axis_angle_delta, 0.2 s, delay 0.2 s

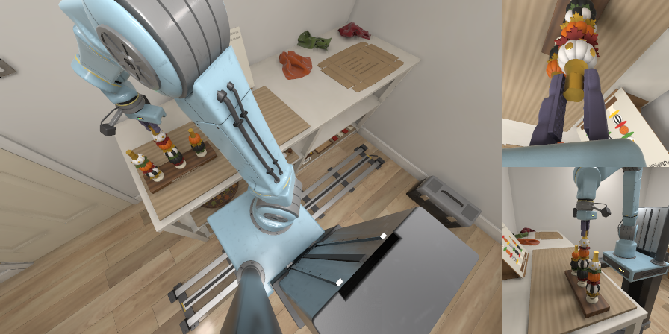R 476 199 281, 0 0 -100, 77 64 0, 18. Camera -8 147 701, 37 -27 -89, -58 -81 0

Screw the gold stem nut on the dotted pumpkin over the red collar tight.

position: 0.1 -0.7 0.0; rotation: 0.00 0.00 -1.00 51.7; gripper: 1.0
